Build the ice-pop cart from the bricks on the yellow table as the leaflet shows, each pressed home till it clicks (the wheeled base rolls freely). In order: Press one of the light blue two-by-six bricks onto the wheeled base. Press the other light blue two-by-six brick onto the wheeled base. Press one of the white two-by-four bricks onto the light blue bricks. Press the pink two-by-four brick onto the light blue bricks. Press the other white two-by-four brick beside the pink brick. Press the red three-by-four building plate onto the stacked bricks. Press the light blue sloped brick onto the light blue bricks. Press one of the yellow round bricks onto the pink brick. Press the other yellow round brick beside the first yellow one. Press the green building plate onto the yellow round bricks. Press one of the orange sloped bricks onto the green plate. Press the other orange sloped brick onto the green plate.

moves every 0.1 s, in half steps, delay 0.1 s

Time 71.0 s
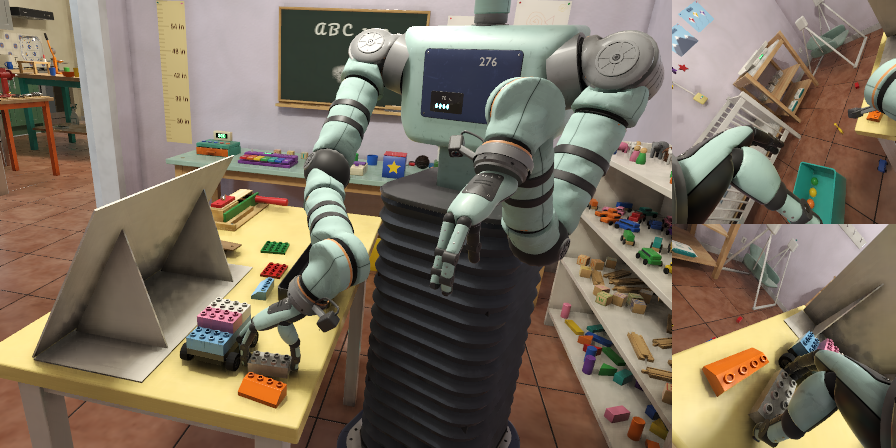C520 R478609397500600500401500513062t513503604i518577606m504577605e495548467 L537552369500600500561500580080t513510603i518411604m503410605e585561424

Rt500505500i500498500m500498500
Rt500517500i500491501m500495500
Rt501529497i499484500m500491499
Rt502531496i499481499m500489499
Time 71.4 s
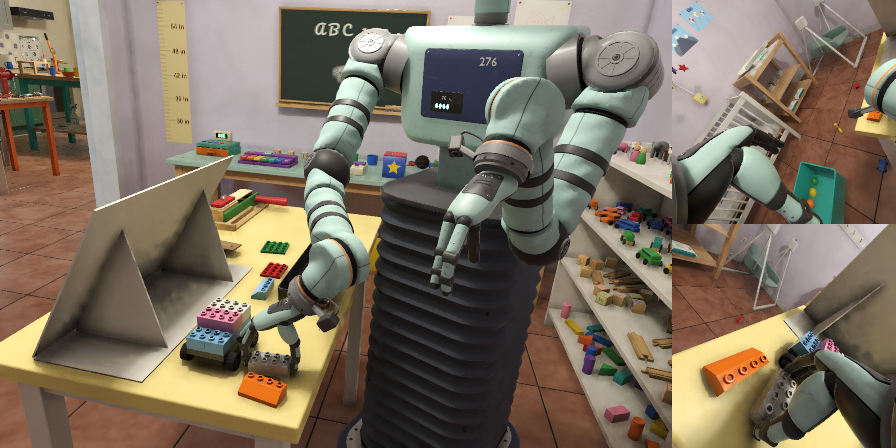C520 R478609397500600500401500513059t513504605i518576606m503576605e495548467 L537552369500600500561500580080t513510603i518411604m503410605e585561424

Rm500488499
R502494501t502529495
R502476501
R499452502
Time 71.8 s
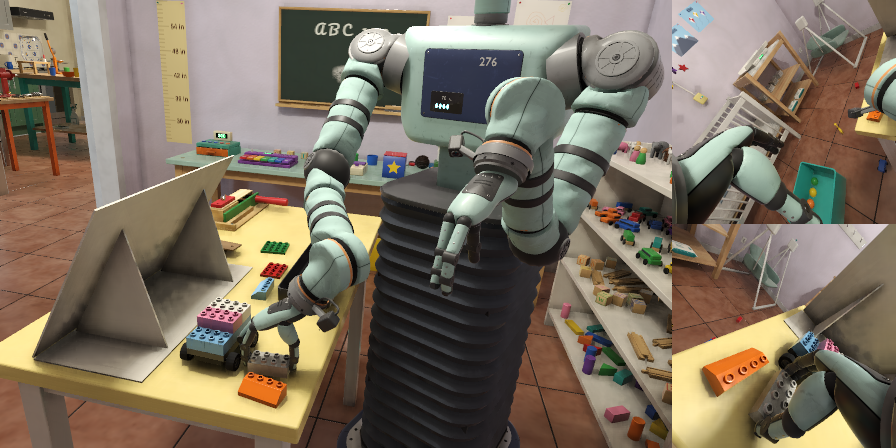C520 R478608397500600500401500513058t513505605i517575606m503576605e495548467 L537552369500600500561500580080t513510603i518411604m503410605e585561424

R492426503500502500500
R481406504500506500500e486496503
R459400506500508500500e481488495
R436406506502510501500e476480489
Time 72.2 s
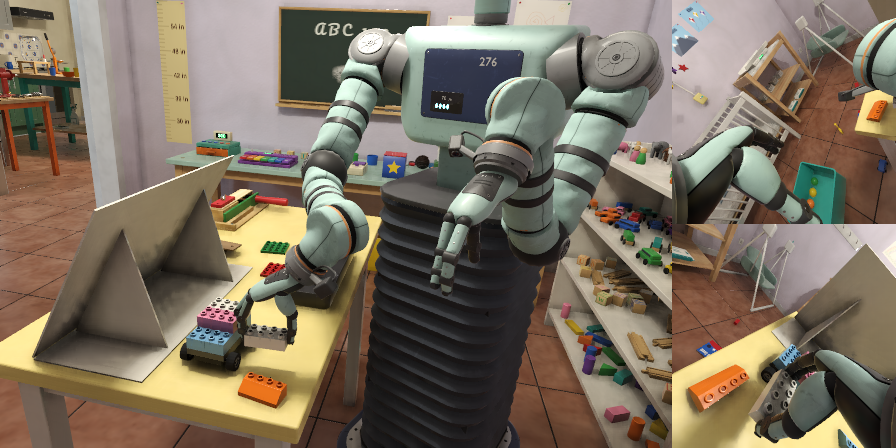C520 R475591397500600499401500516058t513505605i517575606m503576605e492548469 L537552369500600500561500580080t513510603i518411604m503410605e585561424

R416432507502512501500e464470488
R407466508502512501500e452466492
R430508505500508500500e461472496
R458538503499504502500e477484498
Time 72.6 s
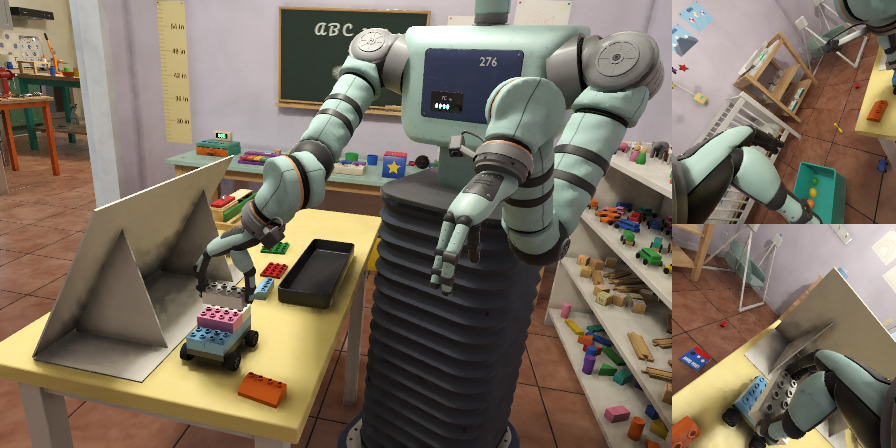C520 R457581398501600500403501524058t513505605i517575606m503576605e484542467 L537552369500600500561500580080t513510603i518411604m503410605e585561424

R481538504499502502500e490490498
R496530505
R503514503
hold
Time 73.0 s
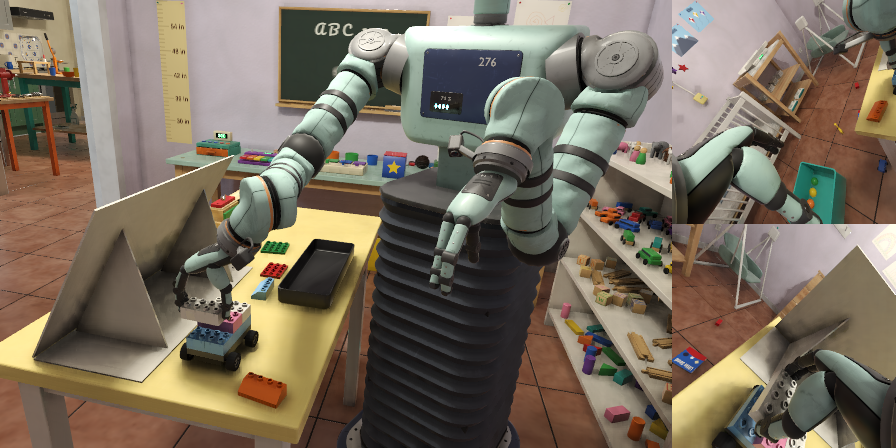C520 R453589399500600500403500525058t513505605i517575606m503576605e483541468 L537552369500600500561500580080t513510603i518411604m503410605e585561424

R502498501
hold
hold
Rt500529495i500481499
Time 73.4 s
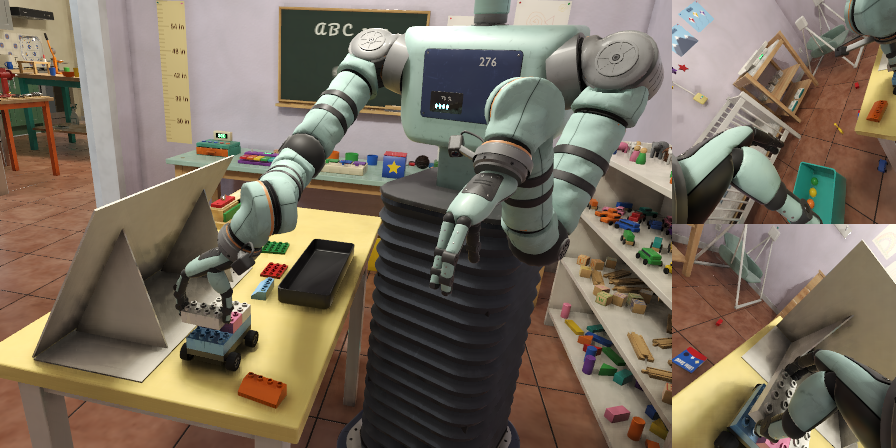C520 R453589398500600500403500525058t513505605i517575606m503576605e483541467 L537552369500600500561500580080t513510603i518411604m503410605e585561424

hold
hold
R505496504
R509498505500498500500
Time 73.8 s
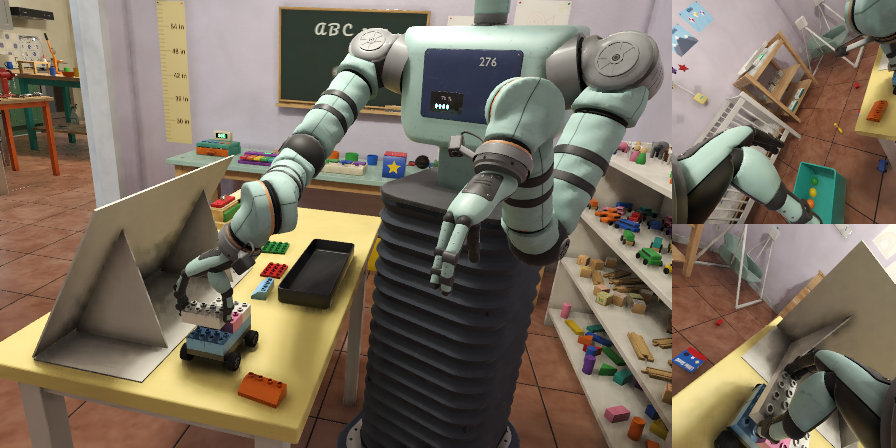C520 R453589399500600500403500525058t512505604i518575606m503576605e483541468 L537552369500600500561500580080t513510603i518411604m503410605e585561424

R507506503
R503514503
R501516503t503529496
R502514501
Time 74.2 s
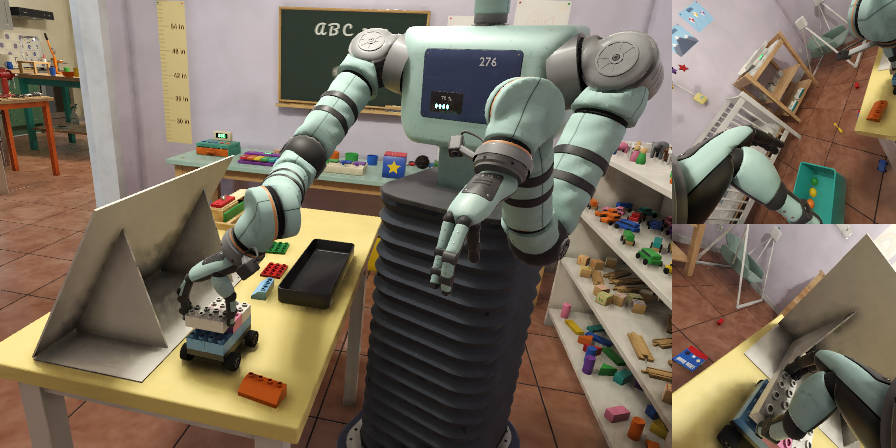C520 R454593399500600500403500524058t512505605i518575606m503576605e484542468 L537552369500600500561500580080t513510603i518411604m503410605e585561424

R501510503
R501506503
R501502503
hold
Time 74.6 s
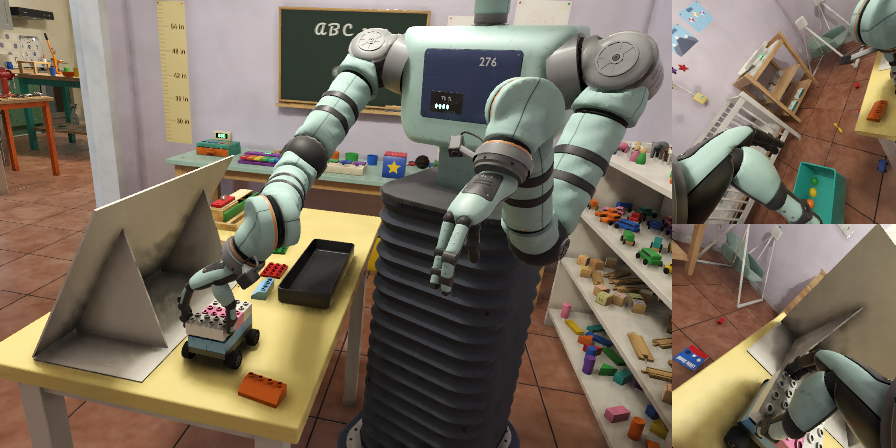C520 R454595399500600500403500524058t512505605i518575606m503576605e484542468 L537552369500600500561500580080t513510603i518411604m503410605e585561424

hold
R502496507500502500500
R503496510499504502500
R503498508
R502498505500500500500
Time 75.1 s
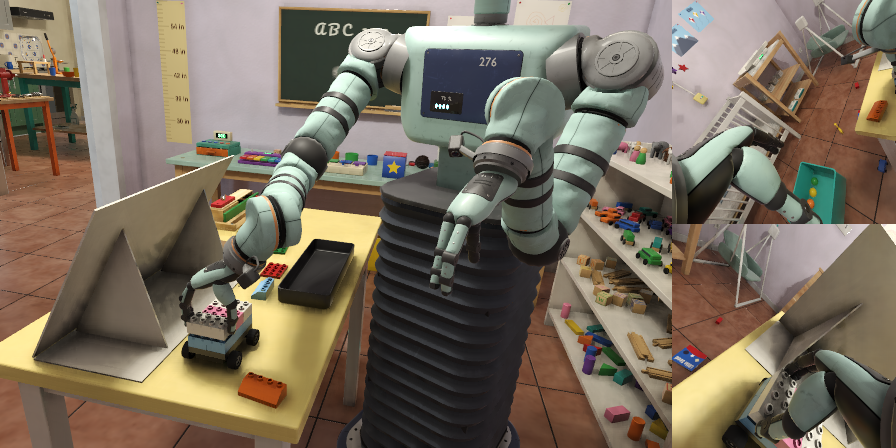C520 R454595400500600500403500526058t512505605i518575606m503576605e484543469 L537552369500600500561500580080t513510603i518411604m503410605e585561424

hold
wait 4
R501498503
hold
R499500502
